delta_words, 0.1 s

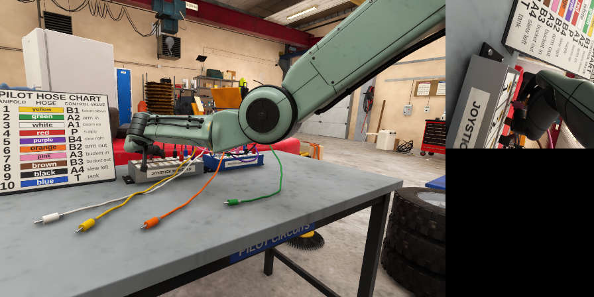R -255 171 811, 29 42 86, -94 -2 33, 11, tips 22 35 129, 24 78 131, 8 53 89, -13 48 79. Camera 1100, 1 18 98, 100 -4 0

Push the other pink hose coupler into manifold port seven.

R right 0 tipaway 0 close 6t500504500i500495500m500500500r500500500
